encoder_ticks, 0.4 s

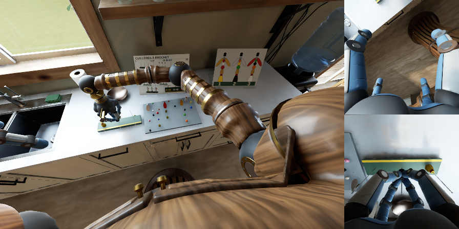R joints -1 77 -90 84 78 -89 45, 594 216 98, -1 -1 -100, 77 64 -1, 9, tips 0 -12 179, 14 0 179, 0 16 179, -15 0 178. L joints 100 102 -38 144 -39 107 -24, 265 361 484, 0 0 -100, 15 -99 0, 195, tips 0 110 179, 110 0 179, 0 -110 179, -110 0 179. Torso joints 428. Base. Camera 102 -17 749, 52 -17 -84, -30 -95 0
2039,2928,1029,3007,2930,1031,2562,9,0,-12,179,14,0,179,0,16,179,-15,0,178,3180,3206,1615,3685,1601,3263,1780,195,0,110,179,110,0,179,0,-110,179,-110,0,179,428,0,0,2048

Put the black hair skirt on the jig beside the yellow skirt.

2039,2901,1008,2996,2904,1060,2556,0,0,-4,174,2,0,172,0,3,172,-3,0,172,3180,3205,1614,3686,1600,3263,1781,195,0,110,179,110,0,179,0,-110,179,-110,0,179,429,0,0,2048
